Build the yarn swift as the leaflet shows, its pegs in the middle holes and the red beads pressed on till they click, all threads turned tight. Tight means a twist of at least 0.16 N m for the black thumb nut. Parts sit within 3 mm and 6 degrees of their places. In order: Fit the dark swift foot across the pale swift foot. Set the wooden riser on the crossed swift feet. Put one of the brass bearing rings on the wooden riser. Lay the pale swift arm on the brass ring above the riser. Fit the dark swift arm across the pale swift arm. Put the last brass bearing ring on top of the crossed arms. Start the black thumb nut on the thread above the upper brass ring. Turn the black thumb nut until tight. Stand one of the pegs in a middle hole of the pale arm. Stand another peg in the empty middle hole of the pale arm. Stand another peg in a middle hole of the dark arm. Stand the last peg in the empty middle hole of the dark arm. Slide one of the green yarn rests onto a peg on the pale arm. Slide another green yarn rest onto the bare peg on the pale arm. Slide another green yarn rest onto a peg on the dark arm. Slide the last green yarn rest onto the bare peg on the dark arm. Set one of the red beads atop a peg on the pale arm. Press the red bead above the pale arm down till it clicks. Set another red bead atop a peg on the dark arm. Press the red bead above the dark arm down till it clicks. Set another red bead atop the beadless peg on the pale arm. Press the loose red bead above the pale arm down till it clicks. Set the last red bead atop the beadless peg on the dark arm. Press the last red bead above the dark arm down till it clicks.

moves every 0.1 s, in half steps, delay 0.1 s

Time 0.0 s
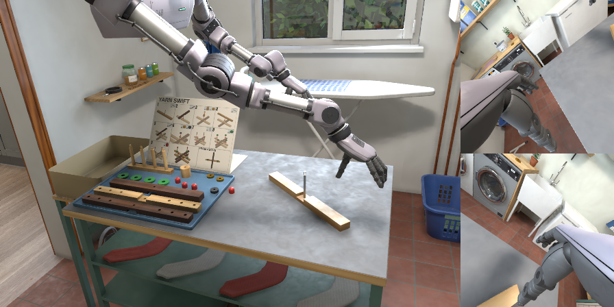C523 R581626493500600500592500462096t515488623i526605624m505606625r484606622l460602603e483545492 L556615626500600500408500538096t515512623i526395624m505394625r484394622l460398603e467530664

hold
R499502496
R498506482499504497500
R492516455496508492500
R484526425494512485500
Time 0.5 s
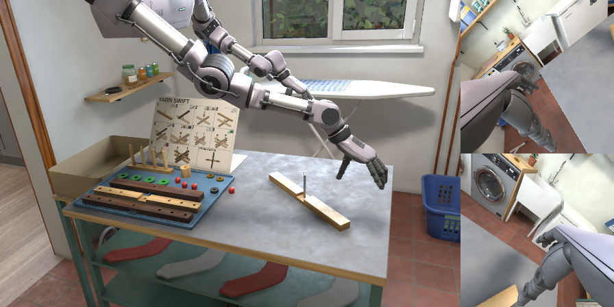C523 R581626491501600499592498460096t515488623i526605624m505606625r484606622l460602603e483545491 L556615627500600500408500539096t515512623i526395624m505394625r484394622l460398603e467530664

R473532393493516478500
R468528371489520471500
R463516356488520462500
R463494360488516454500
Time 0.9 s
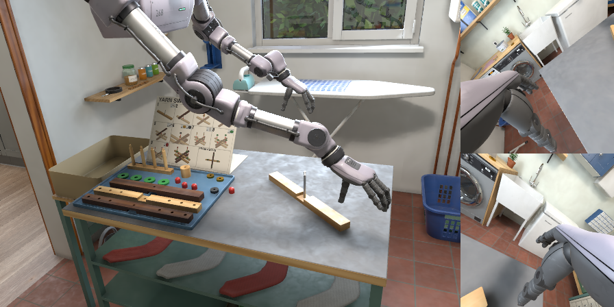C523 R576632467518598492585481450096t515488623i526605624m505606625r484606622l460602603e474553485 L556615626500600500408500539096t515512623i526395624m505394625r484394622l460398603e467530665

R455472360490510444500
R449450372489502439500
R434430391490492437500
R417412410487478439500
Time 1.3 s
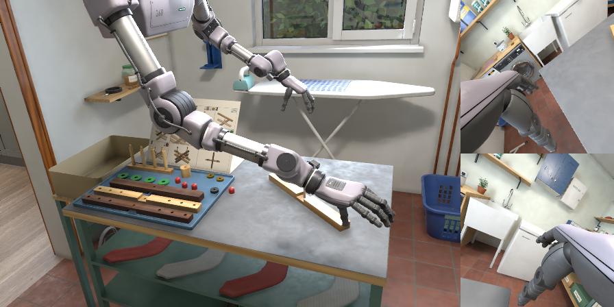C523 R569624439554583484567446449096t515488623i526605624m505606625r484606622l460602603e456562475 L556615627500600500408500539096t515512623i526395624m505394625r484394622l460398603e467530665

R402400428477462450500
R392396439459448465500
R385400460445436481500
R381418489442430495500
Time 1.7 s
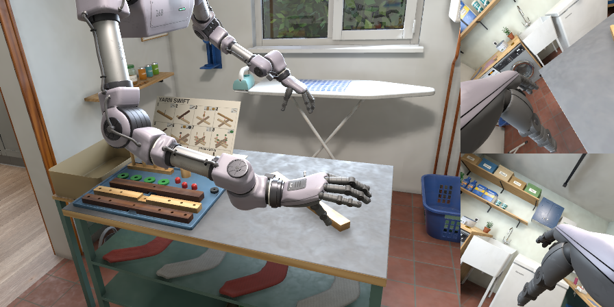C523 R552606426579561489557422475096t515488623i526605624m505606625r484606622l460602603e429565462 L556615627500600500408500539096t515512623i526395624m505394625r484394622l460398603e467530665

R377436519445424506500
R372456539449420518500
R362472550452416530500
R355488552455418537500
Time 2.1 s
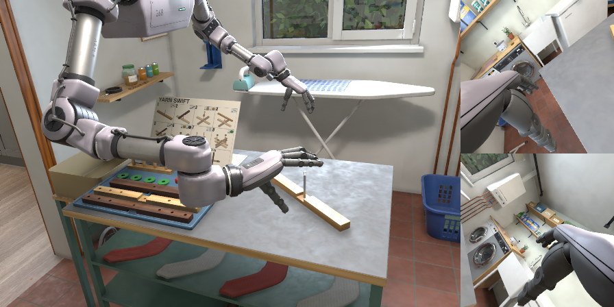C523 R523592430575565510555429544096t515488623i526605624m505606625r484606622l460602603e405556444 L556615627500600500408500539096t515512623i526395624m505394625r484394622l460398603e467530665

R353498547458424543500
R354500536460430548500
R358498525462436548500
R373496513467444546500
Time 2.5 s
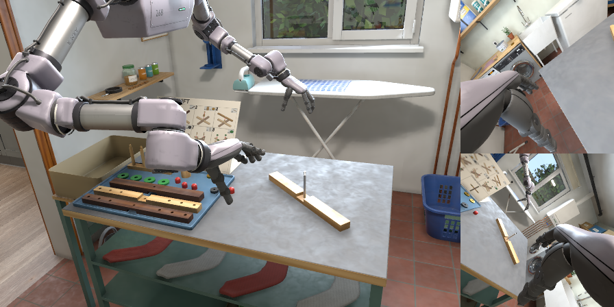C523 R491592439543588519537464586096t515488623i526605624m505606625r484606622l460602603e390538429 L556615626500600500408500539096t515512623i526395624m505394625r484394622l460398603e467530665

R382492506470450545500
R404488496474460538500
R420486493476466532500
R439488492481474525500
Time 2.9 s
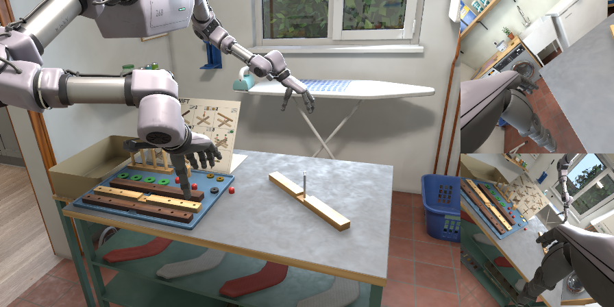C523 R467591440511599508513491599096t515488623i526605624m505606625r484606622l460602603e386523421 L556615626500600500408500539096t515512623i526395624m505394625r484394622l460398603e467530665

R460490495488484517500
R478494497492492510500
R492498497497496503500
hold
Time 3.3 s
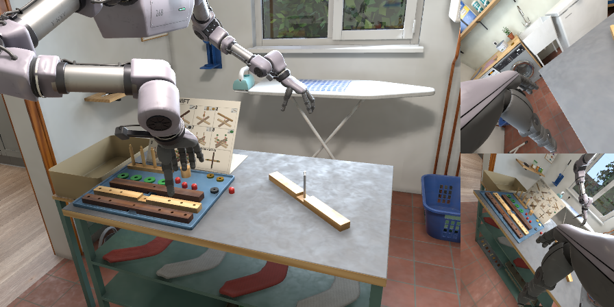C523 R459589438500600500503500600096t515488623i526605624m505606625r484606622l460602603e385517418 L556615626500600500408500538096t515512623i526395624m505394625r484394622l460398603e467530664

hold
L505486485499504497500
L514470467498508493500
L521450450499514489500
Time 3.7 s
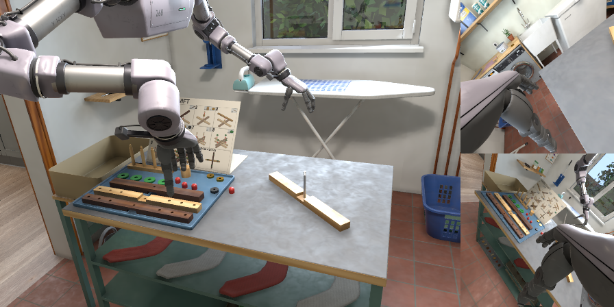C523 R459589438500600500502500600096t515488623i526605624m505606625r484606622l460602603e385517418 L557613625501600499408501540096t515512623i526395624m505394625r484394622l460398603e467530665

L524438436498518487500
L524428430497520484500
L521426427498520482500
L515422427498520482500
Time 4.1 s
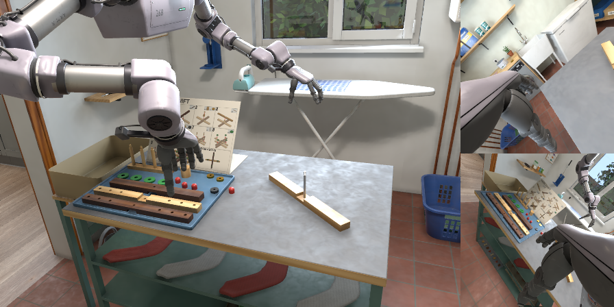C523 R459589438500600500502500600096t515488623i526605624m505606625r484606622l460602603e385517418 L562600612511599498415511551096t515512623i526395624m505394625r484394622l460398603e470528665

L512420428498520482500
L506420432498518482500
L503418431498520482500
L496416431498520482500
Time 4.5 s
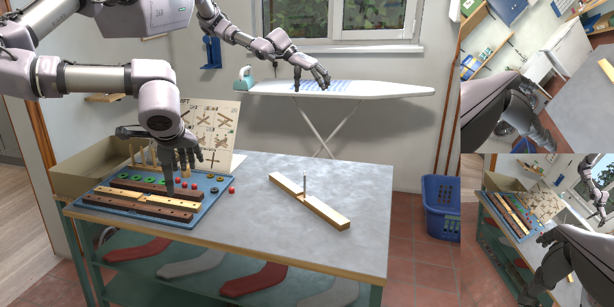C523 R459589438500600500502500600096t515488623i526605624m505606625r484606622l460602603e385517418 L565583597523597494425522562096t515512623i526395624m505394625r484394622l460398603e474526666

L493416434498520482500
L488418437496518482500
L484424444497516484500
L485438452498514487500
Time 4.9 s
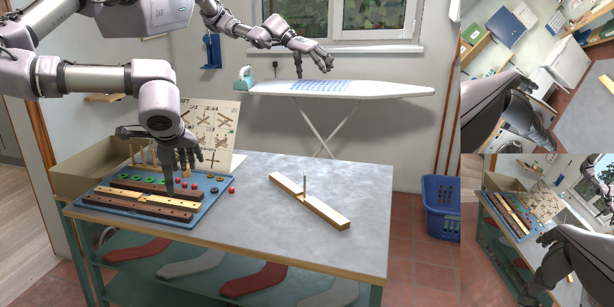C523 R459589438500600500502500600096t515488623i526605624m505606625r484606622l460602603e385517418 L564568585533594490436531570096t515512623i526395624m505394625r484394622l460398603e478523667

L488456466498510489500
L493476483498506493500
L498492495
hold
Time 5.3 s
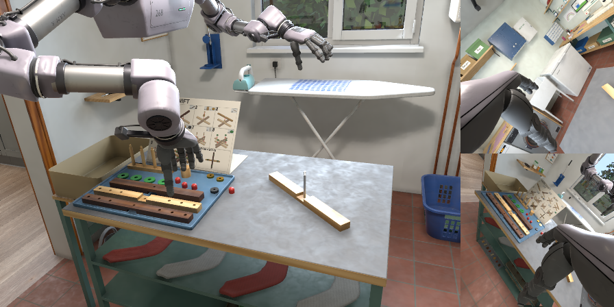C523 R459589438500600500502500600096t515488623i526605624m505606625r484606622l460602603e385517418 L561557577540591486444536575096t515512623i526395624m505394625r484394622l460398603e480523667

hold
hold
B499505497
B497513490
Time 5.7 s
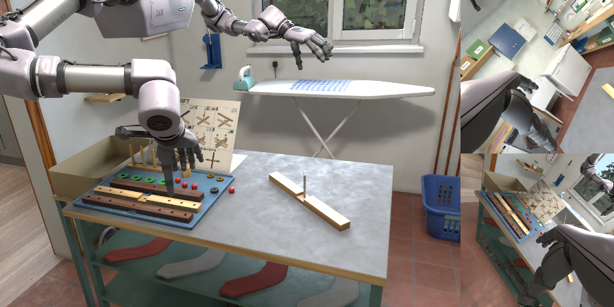C523 R459589438500600500502500600096t515488623i526605624m505606625r484606622l460602603e385517418 L561558577540591486444536575096t515512623i526395624m505394625r484394622l460398603e479523667

B494523483
B492532476
B491541470
B489550464
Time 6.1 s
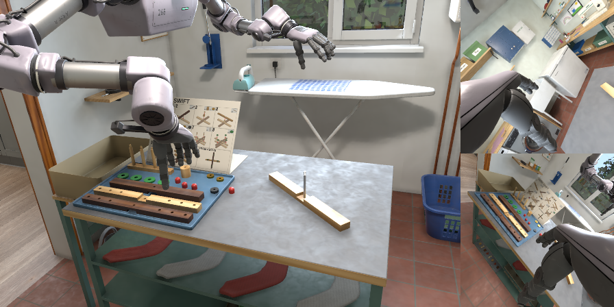C523 R455589447500600500508500600096t515488623i526605624m505606625r484606622l460602603e381517429 L565558580539591484448536577096t515512623i526395624m505394625r484394622l460398603e486523673

B488557459
B487562455
B487565452
B486569449
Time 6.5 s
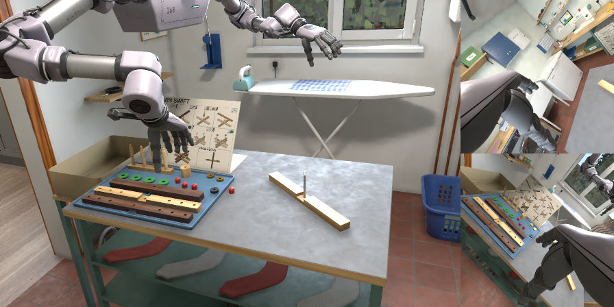C523 R449589469500600500520500598096t515488623i526605624m505606625r484606622l460602603e373517458 L573558588537591479458536583096t515512623i526395624m505394625r484394622l460398603e505523689

B485572448
B485572448
B486570449
B487568450
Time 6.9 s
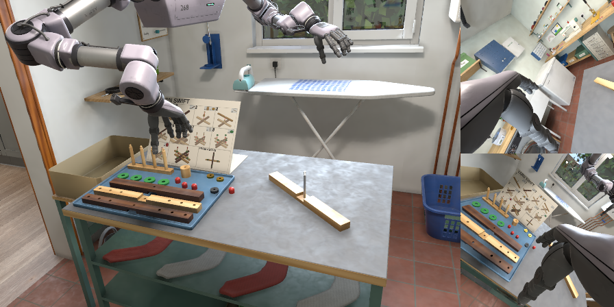C523 R444589497500600500534500594096t515488623i526605624m505606625r484606622l460602603e368517497 L585558597533591474471536589096t515512623i526395624m505394625r484394622l460398603e532523706

B487564453
B488557458
B489551462
B490544468
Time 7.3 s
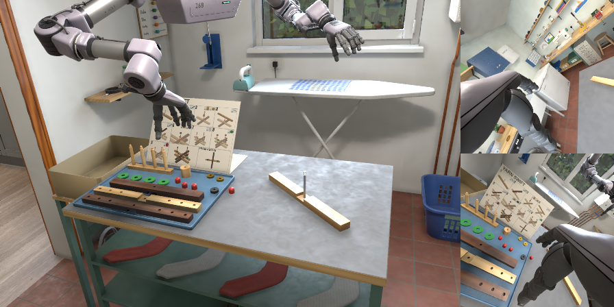C523 R443589523500600500546500589096t515488623i526605624m505606625r484606622l460602603e368517533 L596558602529591470483536592096t515512623i526395624m505394625r484394622l460398603e560523718

B492535474
B493527480
B496517487
B498508494
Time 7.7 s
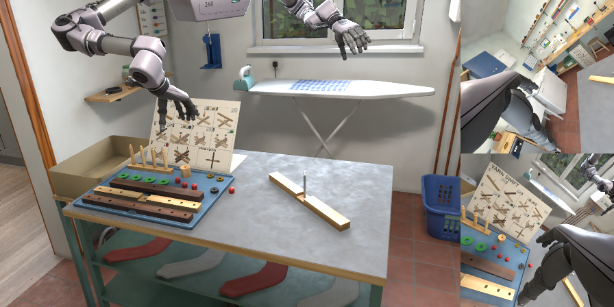C523 R444589536500600500552500585096t515488623i526605624m505606625r484606622l460602603e370517554 L603558605527591468489536593096t515512623i526395624m505394625r484394622l460398603e576523723

hold
hold
hold
hold
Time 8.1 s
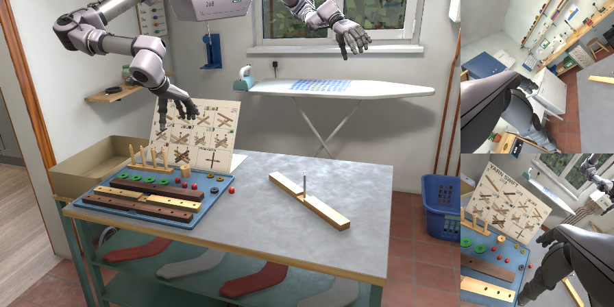C523 R444589537500600500553500585096t515488623i526605624m505606625r484606622l460602603e370517557 L603558604527591467490536593096t515512623i526395624m505394625r484394622l460398603e578523724

hold
R490522505500498500500t500503501i500497501m500497500r500497500l500498501
R477548511500496500500t500506501i499494501m500493500r501493500l501495502
R466574520500492500500t500509501i499491501m500491500r501491500l501493503
R456590523500490500500t500510500i499491500m500490500r501490500l501494503
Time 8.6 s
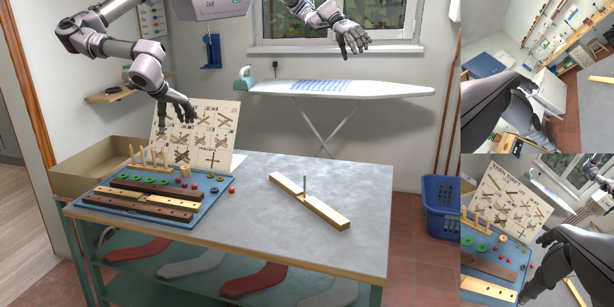C523 R442594538500600500552500586096t515491624i526602626m505603625r484602622l461599605e371521560 L603558604527591467490536593096t515512623i526395624m505394625r484394622l460398603e578523724

R454600524500490500500t500510500i499491500m500490500r501490500l501495503
R449604525500490500500t500510500i499490500m500489500r501490500l501493503
R453600526500490500500t500511500i499490500m500489500r501490500l502493502
R454592524499490502500t500511500i499490500m500489500r501490500l502491501
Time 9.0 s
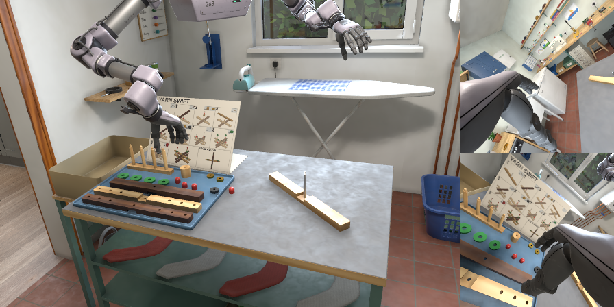C523 R433614543501600500545499589070t515504624i524589626m505589625r485589622l463591608e374536574 L603558604527591468490536593096t515512623i526395624m505394625r484394622l460398603e578523724

R464578519499492502500t500513500i500495500m500497500r500495500l502493500
R472558514499494502500t500499500i500500499m500499500r500499500l500500499
R485532506t500499500i500498500m500498500r500498500l500499500
Rt500509499i499493500m500496500l501497500
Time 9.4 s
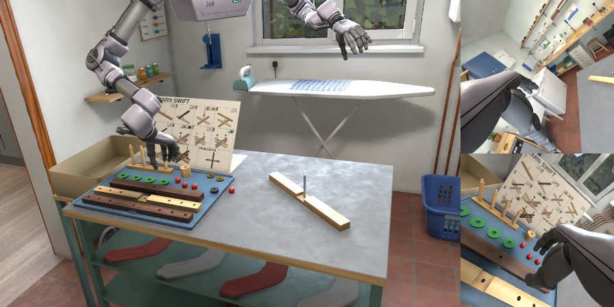C523 R425630547500600501540499592050t515516624i524581625m505582625r486581622l464583609e380546583 L603558604527591468490536593096t515512623i526395624m505394625r484394622l460398603e578523724

Rt502529494i499485498m500493499
R500498500t500502500i500499500m500499500
Rt499488501i501506500m500502500
Ri501508501
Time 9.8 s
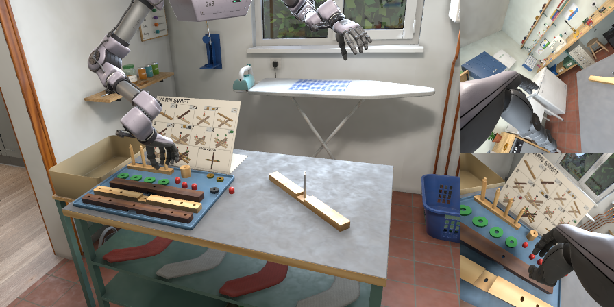C523 R424632547500600500540500592027t516531622i523571625m505576625r486579622l465580609e381547584 L603558604527591467490536593096t515512623i526395624m505394625r484394622l460398603e578523724

hold
hold
hold
hold
R498520506
